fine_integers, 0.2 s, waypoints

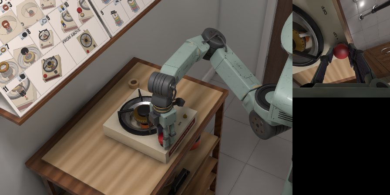R 546 174 117, 0 0 -100, -88 47 0, 41. Base. Camera 118 968 1172, 38 -62 -69, -88 -47 -7
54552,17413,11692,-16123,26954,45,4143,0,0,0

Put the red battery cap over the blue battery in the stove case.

54697,17501,11104,-15908,27066,102,3795,-38,-27,-2
